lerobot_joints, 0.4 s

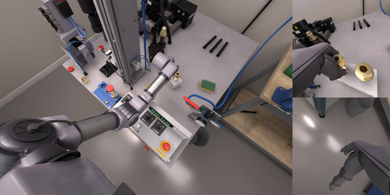R joints -29 11 63 0 -41 0, 7 -414 589, -67 -19 -71, 73 -5 -68, 96, tips 15 -12 123, 26 106 124, 5 106 125, -16 106 122, -40 102 103. L joints 32 -6 70 -10 -63 31, 679 215 952, 10 -24 -97, -92 -39 0, 15, tips 15 -31 124, 22 -61 125, 5 -62 125, -12 -42 57, -27 -39 53. Torso joints 547. Base. Head 40 68. Camera 203 36 1635, 29 24 -93, 64 -77 0
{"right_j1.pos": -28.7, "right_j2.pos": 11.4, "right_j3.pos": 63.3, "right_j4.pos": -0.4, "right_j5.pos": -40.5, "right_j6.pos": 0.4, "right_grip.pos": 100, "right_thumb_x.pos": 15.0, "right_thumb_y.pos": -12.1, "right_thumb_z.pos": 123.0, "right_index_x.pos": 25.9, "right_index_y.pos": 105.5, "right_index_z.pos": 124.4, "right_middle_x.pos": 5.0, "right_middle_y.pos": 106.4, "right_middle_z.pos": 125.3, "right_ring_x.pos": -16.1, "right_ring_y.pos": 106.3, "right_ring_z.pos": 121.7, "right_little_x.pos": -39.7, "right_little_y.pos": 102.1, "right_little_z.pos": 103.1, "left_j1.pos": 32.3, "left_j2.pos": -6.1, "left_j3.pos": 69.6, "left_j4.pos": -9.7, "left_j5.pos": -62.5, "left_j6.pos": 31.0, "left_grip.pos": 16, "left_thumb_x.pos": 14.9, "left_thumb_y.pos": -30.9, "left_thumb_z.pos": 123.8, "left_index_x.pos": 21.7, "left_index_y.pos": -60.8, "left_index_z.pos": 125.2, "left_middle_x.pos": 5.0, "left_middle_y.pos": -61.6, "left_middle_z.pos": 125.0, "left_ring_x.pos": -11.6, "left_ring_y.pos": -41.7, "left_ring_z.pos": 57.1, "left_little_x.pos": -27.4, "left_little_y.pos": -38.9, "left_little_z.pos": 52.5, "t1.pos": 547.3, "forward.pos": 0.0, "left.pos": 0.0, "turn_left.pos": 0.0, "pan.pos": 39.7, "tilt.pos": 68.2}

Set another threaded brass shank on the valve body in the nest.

{"right_j1.pos": -28.6, "right_j2.pos": 11.4, "right_j3.pos": 63.2, "right_j4.pos": -0.4, "right_j5.pos": -40.5, "right_j6.pos": 0.4, "right_grip.pos": 100, "right_thumb_x.pos": 15.0, "right_thumb_y.pos": -12.0, "right_thumb_z.pos": 123.1, "right_index_x.pos": 25.9, "right_index_y.pos": 105.4, "right_index_z.pos": 124.4, "right_middle_x.pos": 5.0, "right_middle_y.pos": 106.3, "right_middle_z.pos": 125.3, "right_ring_x.pos": -16.1, "right_ring_y.pos": 106.2, "right_ring_z.pos": 121.8, "right_little_x.pos": -39.7, "right_little_y.pos": 102.0, "right_little_z.pos": 103.2, "left_j1.pos": 33.2, "left_j2.pos": -6.4, "left_j3.pos": 73.2, "left_j4.pos": -9.7, "left_j5.pos": -67.1, "left_j6.pos": 30.3, "left_grip.pos": 0, "left_thumb_x.pos": 19.2, "left_thumb_y.pos": -66.7, "left_thumb_z.pos": 106.8, "left_index_x.pos": 19.7, "left_index_y.pos": -42.0, "left_index_z.pos": 117.2, "left_middle_x.pos": 5.0, "left_middle_y.pos": -42.6, "left_middle_z.pos": 116.0, "left_ring_x.pos": -11.6, "left_ring_y.pos": -42.2, "left_ring_z.pos": 56.1, "left_little_x.pos": -27.3, "left_little_y.pos": -39.4, "left_little_z.pos": 51.6, "t1.pos": 547.4, "forward.pos": 0.0, "left.pos": 0.0, "turn_left.pos": 0.0, "pan.pos": 39.5, "tilt.pos": 68.1}
